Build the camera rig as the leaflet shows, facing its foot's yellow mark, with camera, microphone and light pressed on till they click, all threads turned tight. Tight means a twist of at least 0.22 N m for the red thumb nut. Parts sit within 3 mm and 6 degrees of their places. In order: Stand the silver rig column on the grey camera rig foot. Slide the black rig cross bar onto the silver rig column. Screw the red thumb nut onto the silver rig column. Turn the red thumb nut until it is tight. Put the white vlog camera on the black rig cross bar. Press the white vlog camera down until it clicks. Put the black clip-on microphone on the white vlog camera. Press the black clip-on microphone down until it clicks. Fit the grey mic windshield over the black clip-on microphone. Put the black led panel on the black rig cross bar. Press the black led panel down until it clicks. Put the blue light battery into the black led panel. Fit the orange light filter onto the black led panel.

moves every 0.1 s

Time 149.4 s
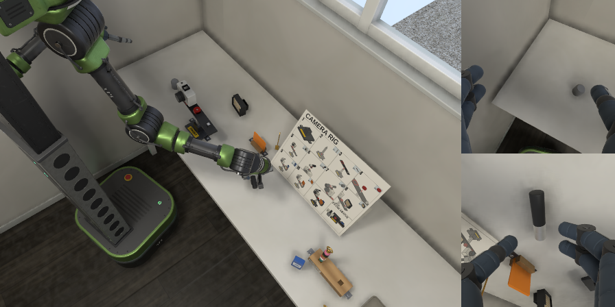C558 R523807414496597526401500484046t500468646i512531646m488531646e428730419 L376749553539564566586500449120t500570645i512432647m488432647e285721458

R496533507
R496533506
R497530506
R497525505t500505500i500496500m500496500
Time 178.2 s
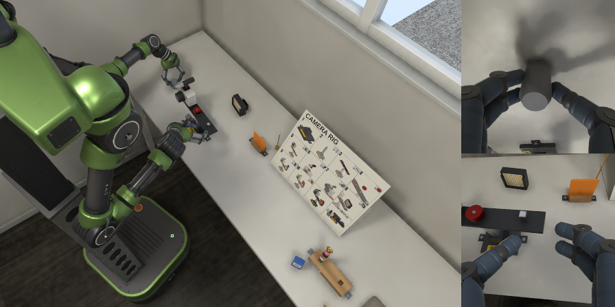C558 R467782450555564553569501428038t500472645i512527647m488527647e395754340 L429823555509597476594500535024t500520644i512478646m488479646e364751490

L499468493505503498500t500487495i500512496
L498458485510506496500t500488496m500511496
L497455476515510495500i500511496
L495458468518512494500
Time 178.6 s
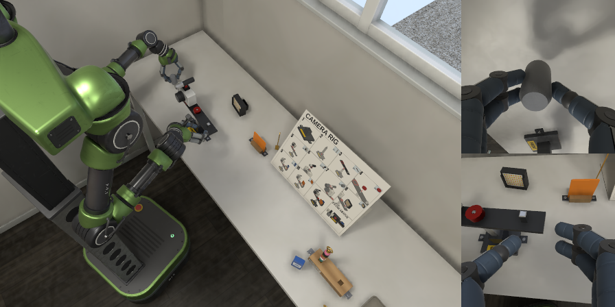C558 R467782450555564553569501428038t500472645i512527647m488527647e395754340 L429812552511598484595494530025t500520644i512478646m488478646e360756482

L494464464520513493500m500511497
L493469462520514493500
L493473461521514493500i500512496
L493476460521514493500m500512496
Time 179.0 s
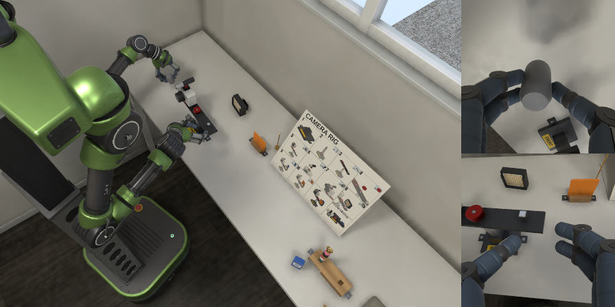C558 R467782450555564553569501428038t500472645i512527647m488527647e395754340 L427801541518598504598482512025t500520644i512478646m488478646e352763467

L493478460521514493500
L492479460520514493500
L492480460520514493500
L493482460520514492500
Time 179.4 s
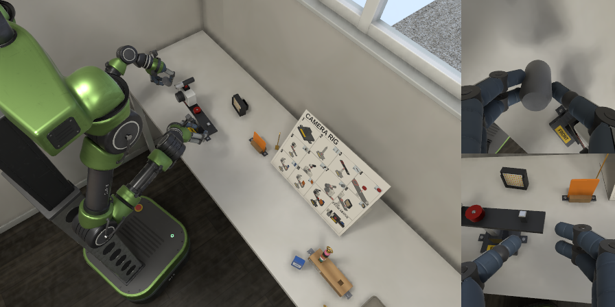C558 R467782450555564553569501428038t500472645i512527647m488527647e395754341 L425794529527593523596474492025t500520644i512478646m488478646e342766451

L493483460521514492500
L493484460521514492500
L493485461521513492500
L494485462521513493500
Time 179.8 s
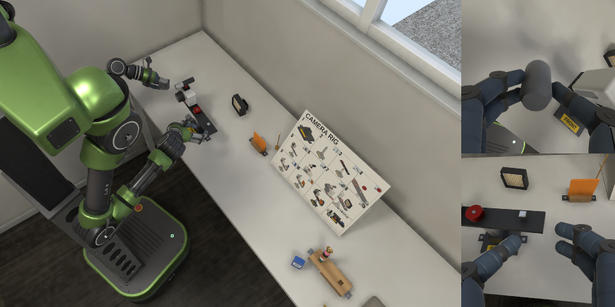C558 R467782450555564553569501428038t500472645i512527647m488527647e395754341 L423789517540583539591470471025t500520644i512478646m488478646e330766437

L495486462521513493500
L496486463521514493500
L496488464521514492500
L497488465521514492500
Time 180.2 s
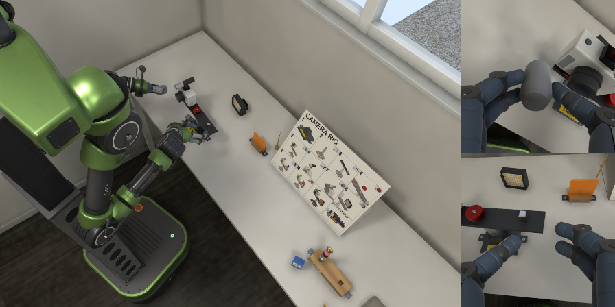C558 R467782450555564553569501428038t500472645i512527647m488527647e395754341 L422784505553569550583472451025t500520644i512478646m488478646e318762426

L498489466521514492500
L500488467521514493500
L502489469521514493500
L504489471521514493500
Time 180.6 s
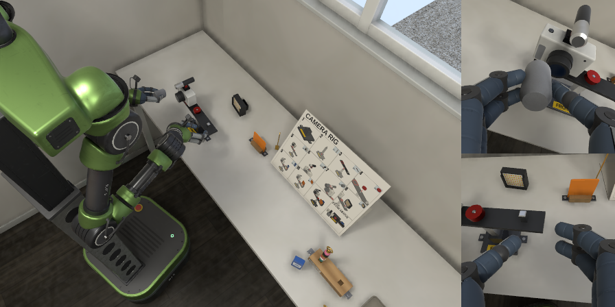C558 R467782450555564553569501428038t500472645i512527647m488527647e395754341 L422780495566552555572480433025t500520644i512478646m488478646e307757420

L507490473521514492500
L509489477520514492500
L510491482518512493500
L511492488514510495500
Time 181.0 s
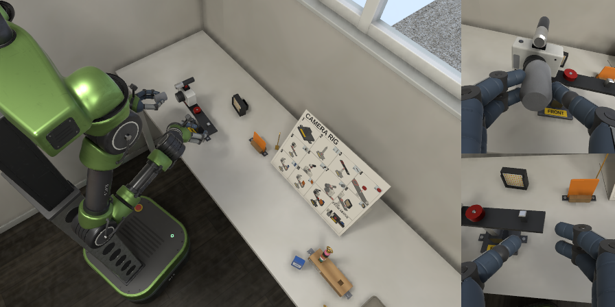C558 R467782450555564553569501428038t500472645i512527647m488527647e395754341 L424776487577534554559491420025t500520644i512478646m488478646e302755419

L510494492511507497500
L509496496507505498500
L506497498504503498500
hold
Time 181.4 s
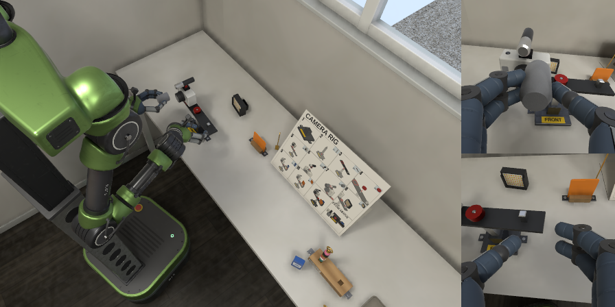C558 R467782450555564553569501428038t500472645i512527647m488527647e395754341 L427774485582526551554497416025t500520644i512478646m488478646e303756420

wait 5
L500500501
hold
hold
hold
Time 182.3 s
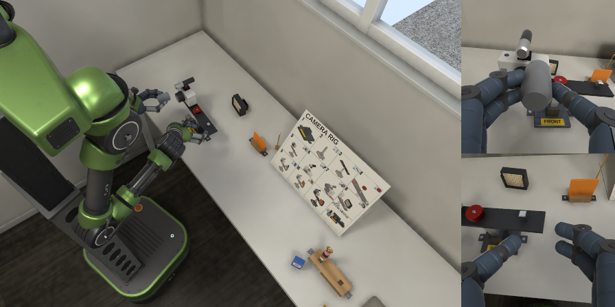C558 R467782450555564553569501428038t500472645i512527647m488527647e395754341 L428774485582525551553497415025t500520644i512478646m488478646e303756420

L498497505498499505500
L496494510495499509500
L498491517492498515500
L502492521490498517500
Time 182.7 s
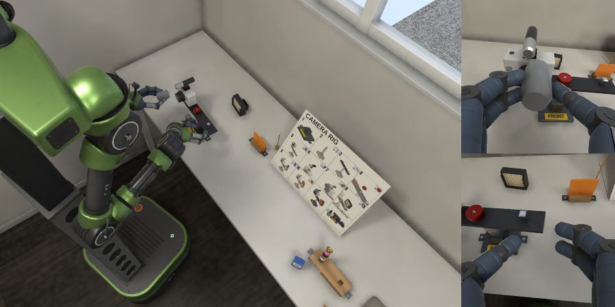C558 R467782450555564553569501428038t500472645i512527647m488527647e395754341 L427773488579536550554498416025t500520644i512478646m488478646e306757420

L508493522493498514500
R500500500 L513496520
L514498516
L513499511
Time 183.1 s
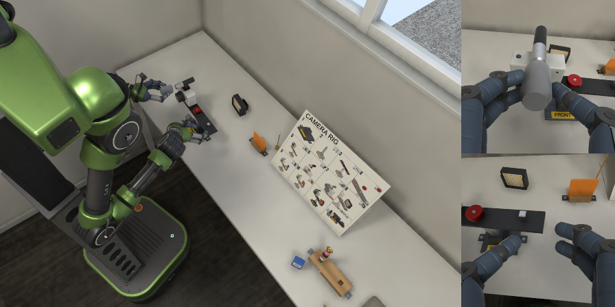C558 R467782450555564553569501428038t500472645i512527647m488527647e395754341 L431772494574546549556499417025t500520644i512478646m488478646e315761426

L510499507
L508499505
L505499504
L504500503
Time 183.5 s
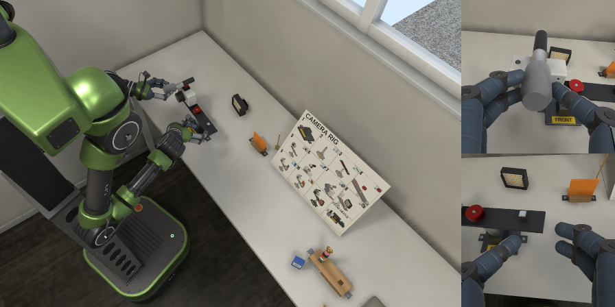C558 R467782450555564553569501428038t500472645i512527647m488527647e395754341 L433771496574546549556499417025t500520644i512478646m488478646e318763429

L502501501500500499500
L501503500501500497500
L501504499504500493500
L500506500506500489500
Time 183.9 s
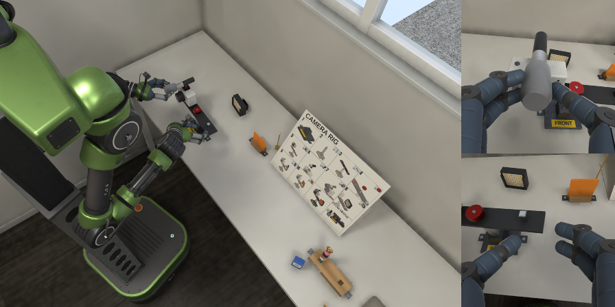C558 R467782450555564553569501428038t500472645i512527647m488527647e395754341 L434772496576542550556499417025t500520644i512478646m488478646e317763429

L501505500508500488500
L501505501507499489500
L503503502506499491500
L505502504
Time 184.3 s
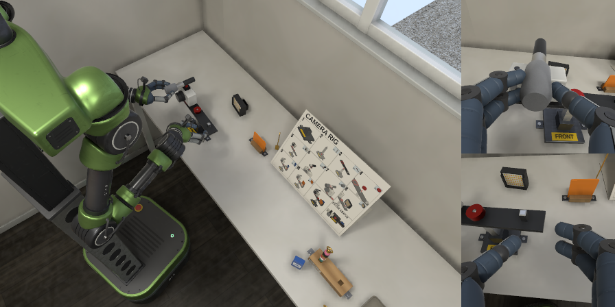C558 R467782450555564553569501428038t500472645i512527647m488527647e395754341 L435773497580529553556498417025t500520644i512478646m488479646e315761426

L509501506
L511500507
L514500509
L515500510t500486496i500514496m500513496
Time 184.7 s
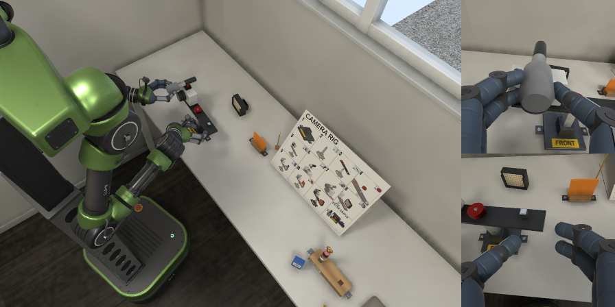C558 R466782450555564553569501428038t500472645i512527647m488527647e395754341 L437773498580527553556498417026t500522644i512478645m488479645e316762428

L516500511t500484495m500514496
L517500511499500501500t500481493
L515500509499500502500
L511499507i500515495m500515495
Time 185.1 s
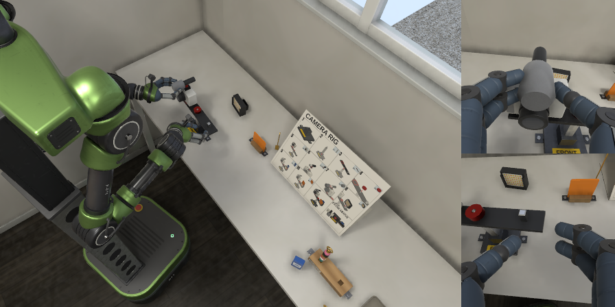C558 R467782450555564553569501428038t500472645i512527647m488527647e395754341 L442774502580528553556498417028t500523645i512477646m488477646e320764431

L507499504499500501500i500516495
L505499503
L505499503
hold
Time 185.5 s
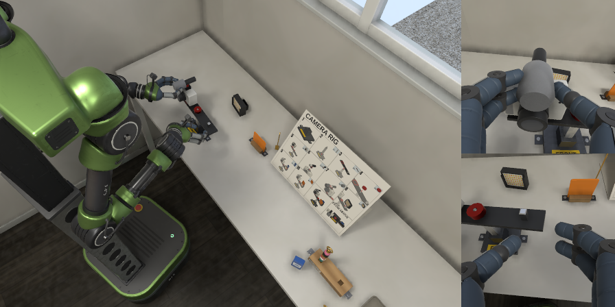C558 R466782450555564553569501428038t500472645i512527647m488527647e395754341 L443773502580529553556498417029t500523645i512476646m488476646e322764433

hold
hold
hold
L500500500
L498500499t500485495i500513496m500513496
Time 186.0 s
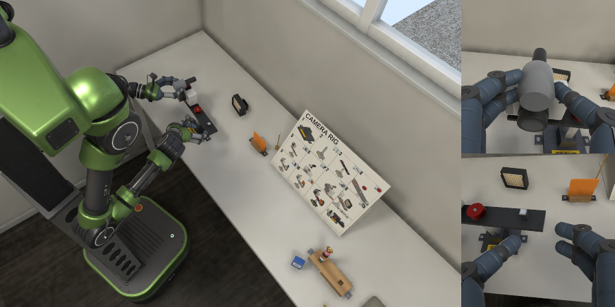C558 R467782450555564553569501428038t500472645i512527647m488527647e395754341 L443773502580529553556498417030t500523645i512476646m488476646e322764433

Lt500495499i500505499m500505499
Lt500501500i500499500m500499500
Lt500502500i500498500m500498500
Lt500503500i500497500m500497500
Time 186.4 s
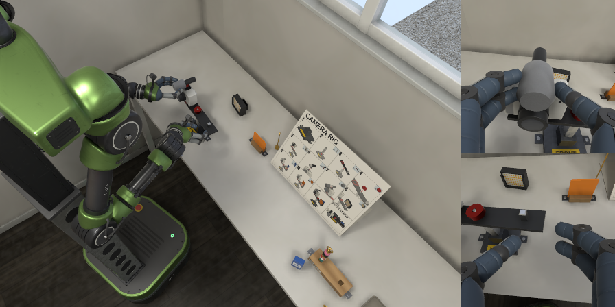C558 R467782450555564553569501428038t500472645i512527647m488527647e395754341 L443773502580529553556498417034t500526645i512474646m488474647e322764433

L500499500t500504500i500496500m500496500
Lt500510500i500491500m500490500
Lm500492500
hold
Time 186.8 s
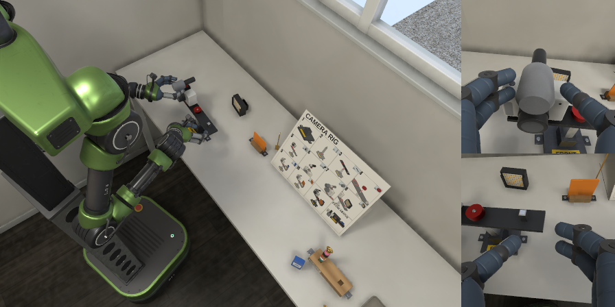C558 R467782450555564553569501428038t500472645i512527647m488527647e395754341 L443773502580529553556498417051t500535645i512466646m488466647e322764433

Lt500502501m500498500
hold
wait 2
R505498510500501500500t500496500i500504500m500504500 L491493494
R512496523500502500500t500487500i500512500m500513500 L481486488
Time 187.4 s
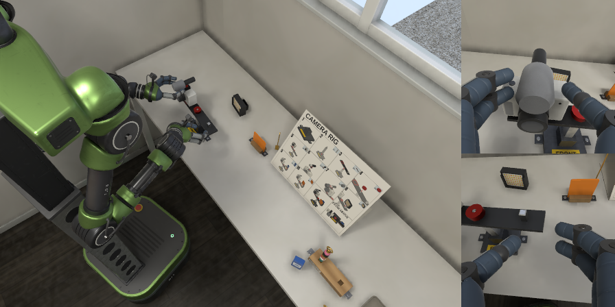C558 R467782450555564553569501428039t500471645i512528647m488527647e395754341 L442773502580529553556498417053t500536646i512465646m488465647e321764432

R520495538499503501500t500480500i500520500m500520500 L466479481499499501500
R526495549499503502500t500475500i500525500m500525500 L456477478498497503500
R528497556498504502500t500474500i500527500m500527500 L449485484495492506500
R529498559498504502500m500519499 L446497493492488508500
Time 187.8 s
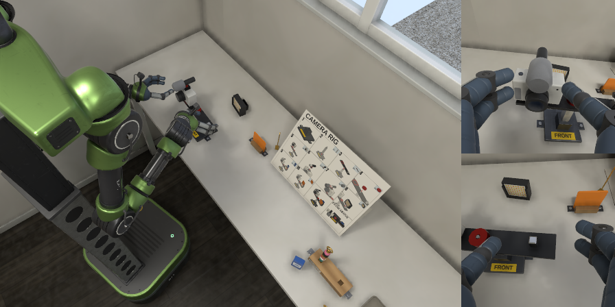C558 R475781464556566551567501426092t500445646i512554648m488554648e408762353 L430767496577532555558498419053t500536646i512465646m488465647e312760423

R528500560498505502500i500510499 L448510504490484510500
R528502560498505503500 L451519510489483511500
R527505560498506503500 L456524515489482512500
R526508559498506503500 L459526517489482512500
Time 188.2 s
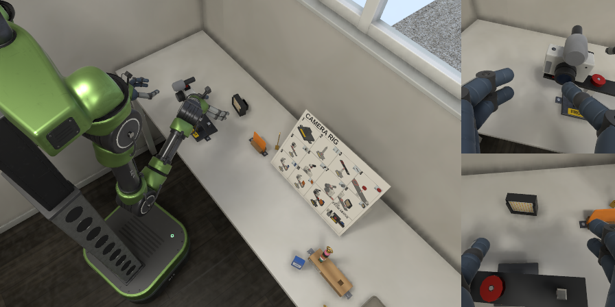C558 R484782483557569546562501422112t500435646i512564647m488564646e421766372 L414772498562547562572497431053t500536646i512465646m488465647e307755414

R526512559498507503500 L464526517489483511500
R525516558498507503500 L468524515490485510500
R524522556497508504500 L474519512492488509500
R523527552497509504500 L480513509494490507500
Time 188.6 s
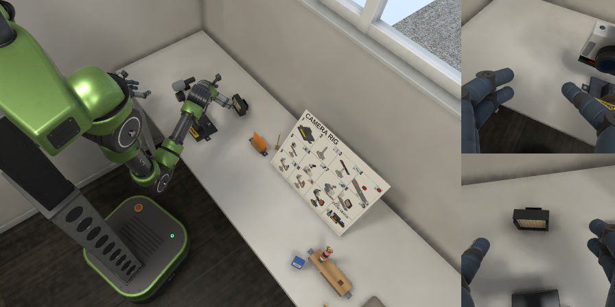C558 R493787502558572539556500417112t500435646i512564647m488564646e431765391 L402780504545561565583498444053t500536646i512465646m488465647e309754410

R520534541497509504500 L487507505
R516538529497508504500
R511536513498506503500
R506530502499505502500
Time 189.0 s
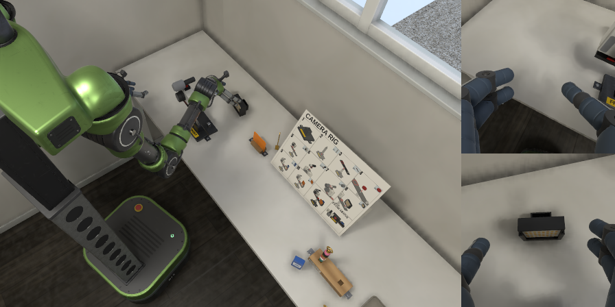C558 R499798514558576531548499412112t500435646i512564647m488564646e437762403 L399782505539564566586500449053t500536646i512465646m488465647e309754409

R503519497
hold
hold
hold
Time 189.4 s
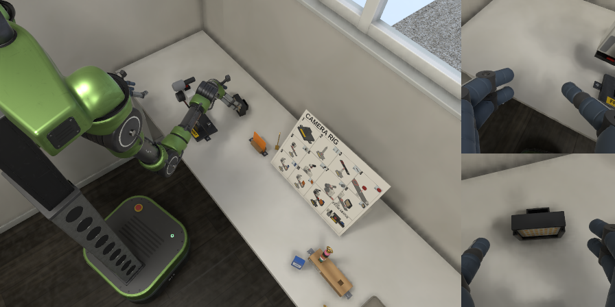C558 R499803513558576529545500411112t500435646i512564647m488564646e437762404 L399782505539564566586500449053t500536646i512465646m488465647e309754409

R499500499
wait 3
R499498498 L500499498
hold
hold
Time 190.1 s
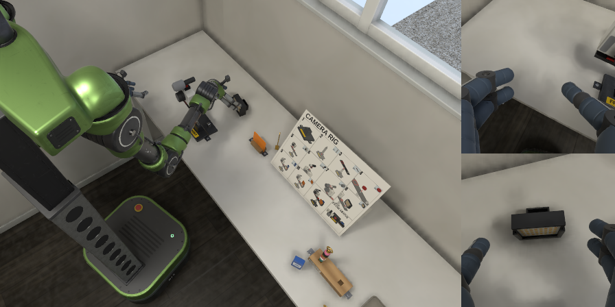C558 R499803513558576529545500411112t500435646i512564647m488564646e437762403 L399782505539564566586500449053t500536646i512465646m488465647e309754410

hold
R502506501
R506513502500501501500
R510521504
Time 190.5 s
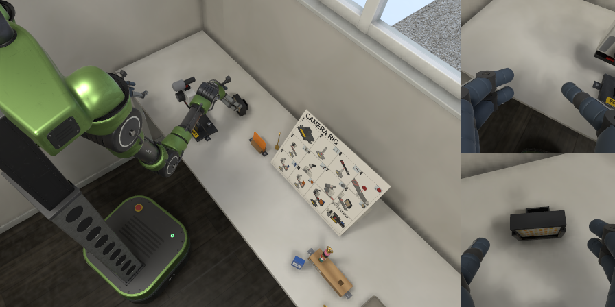C558 R500806513558576529545500411112t500435646i512564647m488564646e437761404 L399782505539564566586500449053t500536646i512465646m488465647e309754410

R513526506
R515528507
R515528507
R513525506
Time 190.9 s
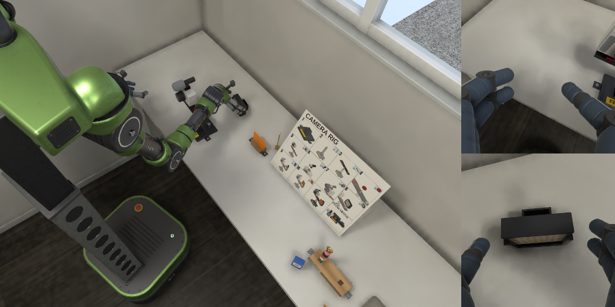C558 R505815516557577528545500410112t500435646i512564647m488564646e440760408 L399782505539564566586500449053t500536646i512465646m488465647e309754410

R511521505t500504500i500496500m500495500
R508516503i500495500
R506511502t500504500i500495500m500495500
R504506501t500503501m500497501
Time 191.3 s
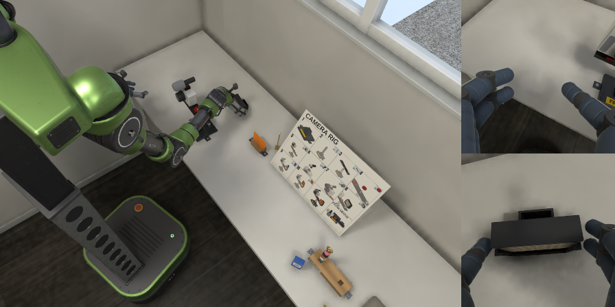C558 R508820517557577529545500410103t500439646i512559647m488559646e443758411 L399782505539564566586500449053t500536646i512465646m488465647e309754410

Rt500512501i500491501m500490501
Rt500503500i500497500m500497500
Rt500508500i500493500m500493500
Rt500501499
Rt500503499i500496500
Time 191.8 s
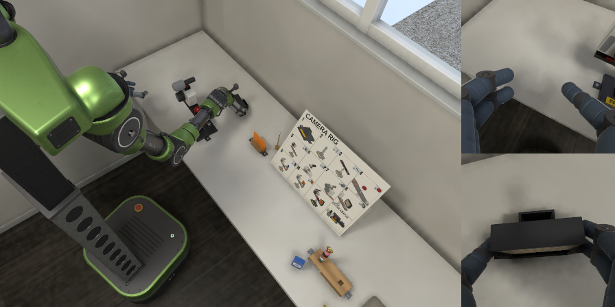C558 R508821517557577529545500410087t500447646i512551647m488551647e443757412 L399782505539564566586500449053t500536646i512465646m488465647e309754410

Rt500496499i500495500m500501500
hold
R499499499t500507500m500496500
Rt500523499i500487500m500485500
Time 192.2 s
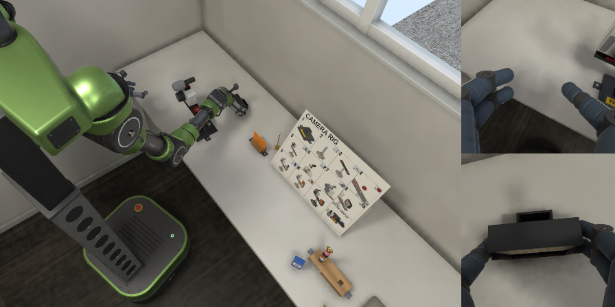C558 R508821517557577529545500410085t500447645i512549647m488550647e443757412 L399782505539564566586500449053t500536646i512465646m488465647e309754410

Rt500535496i500477498m500475498
Rt500535495i500472497m500473497
Rt500534494i500470496m500471496
Rt500532495i500471496m500473497
Rt500529496i500473497m500475497
Rt500527497i500475498m500477498
Rt500526497i500476498m500479498
Rt500525498i500477498
R500495499t500524498i500478498m500480498
R500489499t500523498
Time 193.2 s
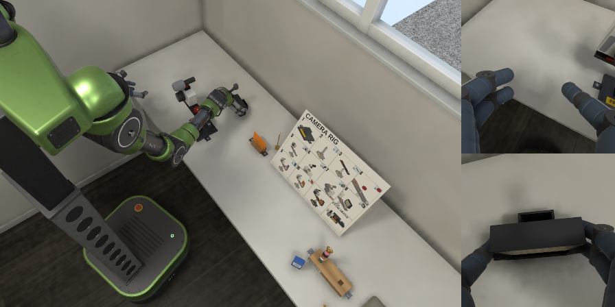C558 R508820517557577529545500410082t500450645i512549647m488549647e443758412 L399782505539564566586500449053t500536646i512465646m488465647e309754410

R498477497i500479498m500481499
R494464491
R488457481500499500500
R481460469499499500500t500522499m500482499
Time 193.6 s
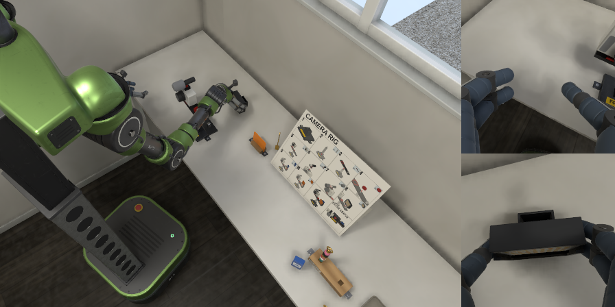C558 R507811515557577529545500411082t500450645i512549647m488549647e441759408 L399782505539564566586500449053t500536646i512465646m488465647e309754409

R475468459499498500500i500480499
R472477452499498500500
R472484452499497500500
R475488457
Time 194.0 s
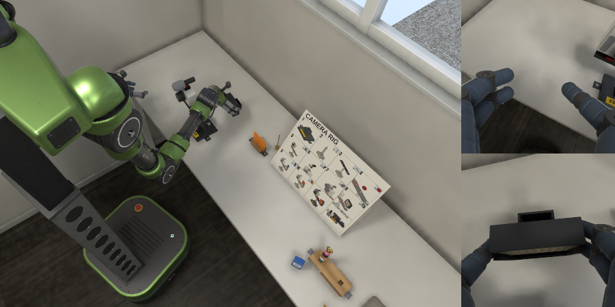C558 R498803502556577530547499412082t500450645i512549647m488549647e434764394 L399782505539564566586500449053t500536646i512465646m488465647e309754410

R481492469499498499500
R489495482
hold
R498499497500500500500
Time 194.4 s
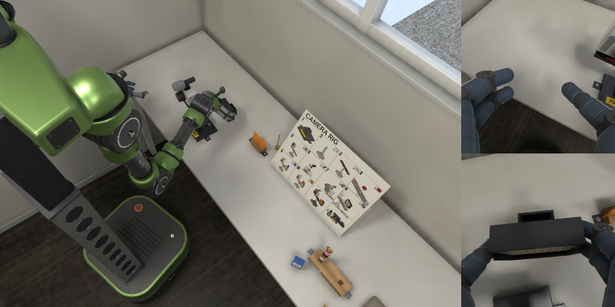C558 R494801494556577530549498413082t500450645i512549647m488549647e429766387 L399782505539564566586500449053t500536646i512465646m488465647e309754410

hold
hold
hold
R500495499e500496501 L499496499e500497500
R500489500e500490501 L499490499e500490500
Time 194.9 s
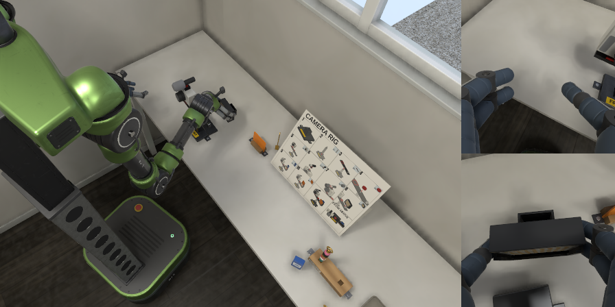C558 R494801494556577530549498413082t500450645i512549647m488549647e429766387 L399782505539564566586500449053t500536646i512465646m488465647e309754410

R500481500e500482501 L499481499e500482500
R499473499e500476501 L499473499e500476500
R499467499e500473500 L499467499e500473501
R499465499e500472501 L499466499e500472501
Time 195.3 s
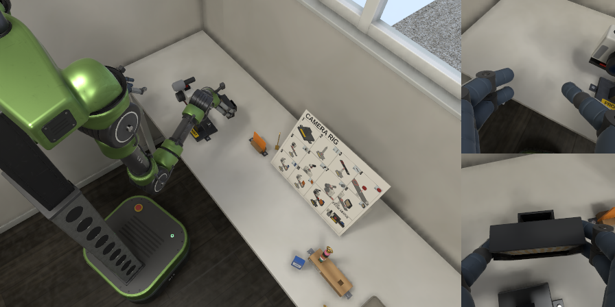C558 R494793494556577530549499413082t500450645i512549647m488549647e429759387 L399774505539564566586500449053t500536646i512465646m488465647e309748410

R499467499e500472501 L500467499e500472501
R499470499e500472500 L500470499e500472501
R499471499e500472500 L500472499e500472501
R500472499e500472500 L499472499e500472500
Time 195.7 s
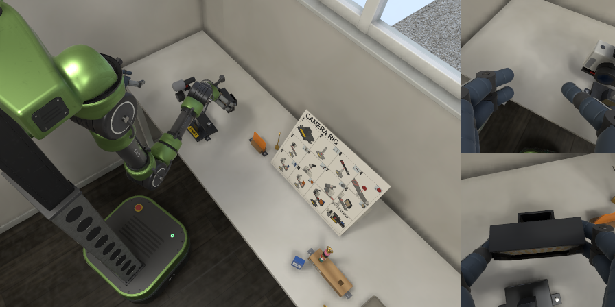C558 R494783494556577530549499413082t500450645i512549647m488549647e429750387 L399764505539564566586500449053t500536646i512465646m488465647e309739410

R500472499e500472500 L499473499e500472500
R500472499e500472500 L499472499e500472500
R499472499e500472500 L499472499e500472500
R499472499e500472500 L499472499e500472500
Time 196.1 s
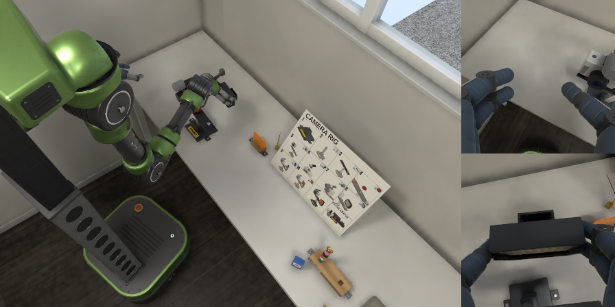C558 R494775494556577530549499413082t500450645i512549647m488549647e430741387 L399755505539564566586500449053t500536646i512465646m488465647e309730410

R499472499e500472500 L499473499e500472500
R499475499e500472499 L499476499e499472500
R499481499e500476499 L500482499e499475500
L500489499
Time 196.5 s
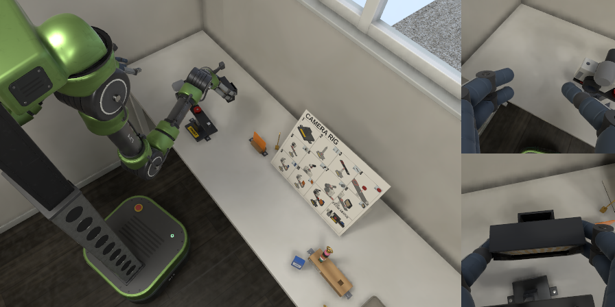C558 R494767494556577530549499413082t500450645i512549647m488549647e429732387 L399748505539564566586500449053t500536646i512465646m488465647e309721410

hold
hold
hold
R494500490500499500500
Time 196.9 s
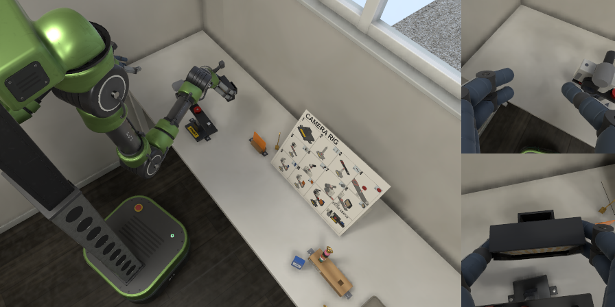C558 R494766494556577530549498413082t500450645i512549647m488549647e429731387 L399747505539564566586500449053t500536646i512465646m488465647e309719410

R488503480
R480507466500498500500 L499499498
R475509457500497500500
R472514453
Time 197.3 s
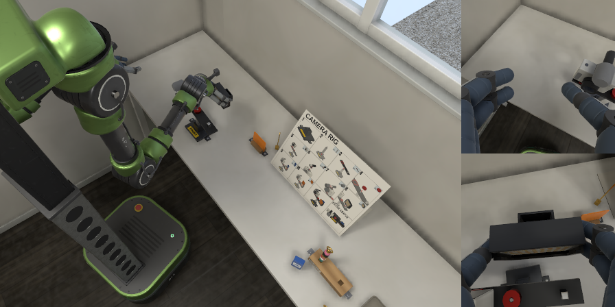C558 R488768484555577531551499414082t500450645i512549647m488549647e425731378 L399747505539564566586500449053t500536646i512465646m488465647e309719410

R472518454499497500500
R477521463
R483521473
R490518483500499500500
